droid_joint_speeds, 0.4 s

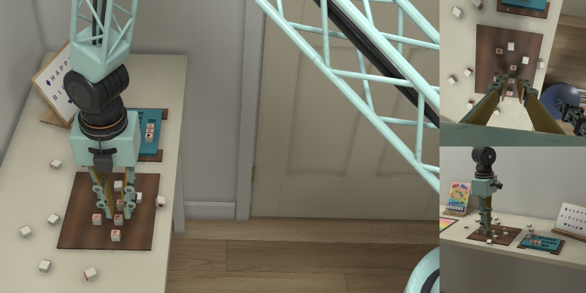R joints 33 52 112 -1 16 -122, 628 -387 56, 0 0 -100, -100 0 0, 26. Torso joints 244. Base. Camera 406 424 1035, 1 -71 -70, -100 -2 1

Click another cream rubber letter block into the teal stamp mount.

[0.00, 0.01, -0.01, 0.01, -0.01, 0.00, 0.85, 0.000, 0.000, 0.000, 0.000]
